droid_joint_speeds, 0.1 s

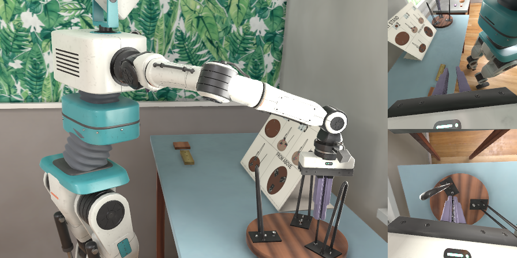R joints 15 94 -38 63 -75 72 99, 299 -713 123, 0 0 -100, -77 64 0, 4. L joints 80 73 -75 106 130 -78 111, 386 205 288, -13 -70 -71, -98 18 0, 24. Torso joints 391. Base. Camera -637 -1308 666, 61 74 -29, 77 -63 3

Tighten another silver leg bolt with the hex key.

[0.01, 0.03, 0.00, 0.05, -0.03, 0.00, -0.29, 1.00, 0.00, 0.00, 0.00, 0.00, 0.00, 0.00, 0.00, 0.81, 0.000, 0.000, 0.000, 0.00]
